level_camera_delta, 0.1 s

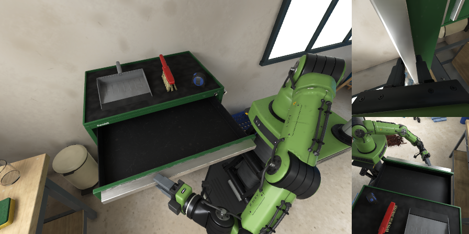R -76 559 228, -78 17 59, 7 98 -19, 28. Camera 1477, -3 72 69, 100 4 0

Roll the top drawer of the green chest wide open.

R514501454495495499473
